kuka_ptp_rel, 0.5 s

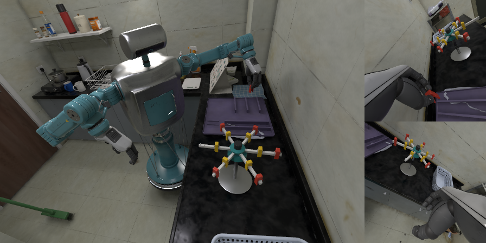R joints 101 61 -60 102 93 -97 13, 489 -309 313, -24 -9 -97, 84 47 -26, 52, tips 15 14 124, 21 80 125, 4 80 125. L joints 68 88 -32 114 90 -77 13, 468 413 300, 1 1 -100, -97 22 -1, 11, tips 15 -34 124, 24 -60 126, 6 -60 125. Torso joints 226. Base. Camera 978 -306 766, -69 36 -62, 55 82 -14

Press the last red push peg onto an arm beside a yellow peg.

R: PTP_REL {A1 0.19, A2 0.04, A3 0.12, A4 0.04, A5 0.12, A6 -0.18, A7 0.05}
R: GRIP(51.9)
L: PTP_REL {A1 22.27, A2 -30.34, A3 -16.49, A4 6.94, A5 -21.84, A6 -27.29, A7 42.20}
L: GRIP(0.0)
SET_torso({t1 -1.2})
